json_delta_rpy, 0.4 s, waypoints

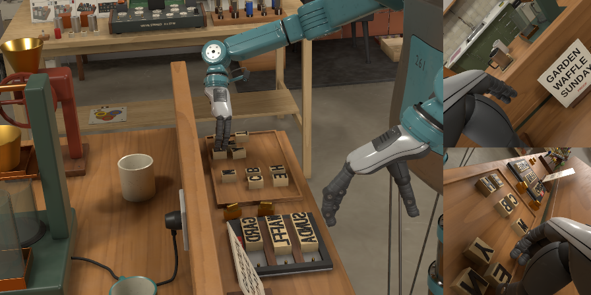R 420 -481 54, 13 -2 -99, 17 99 1, 40, tips 15 19 124, 21 74 125, 4 74 125. L 416 341 312, 0 0 -100, -97 26 0, 96, tips 15 12 123, 21 -106 124, 4 -106 125. Base. Camera 834 1122 853, -23 -87 -44, -96 28 -5

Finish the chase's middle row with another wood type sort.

{"right": {"position": {"x": 0.6, "y": -1.2, "z": -3.1}, "rotation": {"roll": -0.7, "pitch": 0.2, "yaw": 0.0}, "grip": 0.31, "thumb": {"thumb_x": 0.0, "thumb_y": 5.3, "thumb_z": 0.0}, "index": {"index_x": 0.0, "index_y": -5.0, "index_z": 0.0}, "middle": {"middle_x": 0.6, "middle_y": -5.3, "middle_z": 0.0}}, "left": {"position": {"x": 0.1, "y": 0.1, "z": 0.2}}, "base": {"forward": -0.1, "left": -0.1, "turn_left": 0.0}}
